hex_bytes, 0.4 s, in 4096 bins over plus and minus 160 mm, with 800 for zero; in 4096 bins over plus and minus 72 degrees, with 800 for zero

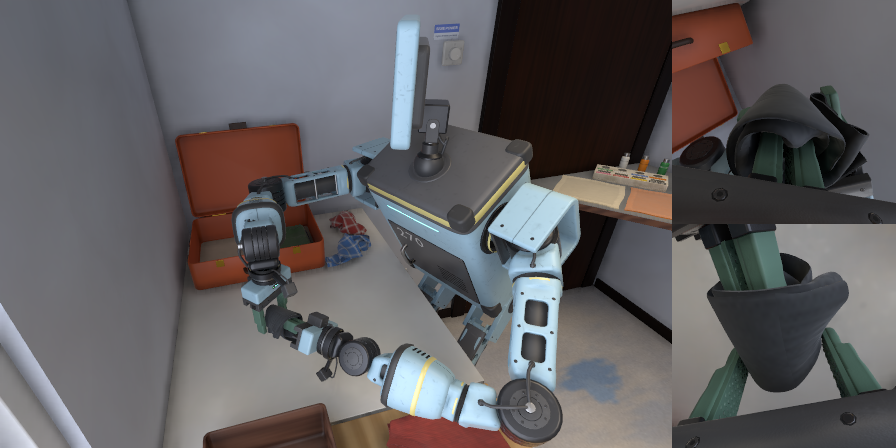R -169 627 653, 0 100 0, -54 0 -84, 62. L -149 623 646, -85 -1 53, -46 -49 -74, 5. Base. Camera 773, -2 50 86, 100 3 0

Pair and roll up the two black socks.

7FD7A28068008008007DF800800800800800800FFF800800800
